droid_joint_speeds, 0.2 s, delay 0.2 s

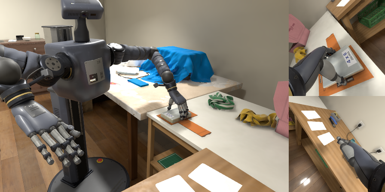R joints 39 123 -43 121 107 -42 10, 383 -475 978, 0 0 -100, 100 0 0, 29, tips 55 103 75, 26 141 100, 4 153 102, -17 145 97, -40 123 85. L joints 68 76 -90 123 53 -43 35, 460 268 772, 0 0 -100, -90 43 0, 96, tips 15 13 123, 21 -103 124, 4 -102 126, -12 -102 122, -28 -97 106. Torso joints 586. Base. Camera 795 -741 1310, -44 82 -38, 88 48 2

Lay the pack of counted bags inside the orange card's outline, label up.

[-0.19, -0.51, 0.45, 0.15, -0.13, -0.12, -0.17, 0.70, 0.000, 0.000, 0.000, 0.000, 0.000, 0.000, 0.000, 0.000, 0.000, 0.000, 0.000, 0.000, 0.000, 0.000, 0.000, 0.02, 0.01, 0.01, 0.02, 0.02, -0.02, -0.01, 0.00, 0.000, 0.039, -0.006, -0.001, -0.023, -0.001, -0.001, -0.022, 0.000, -0.001, -0.016, 0.000, 0.000, -0.012, -0.003, 0.001, 0.000, 0.000, 0.00]
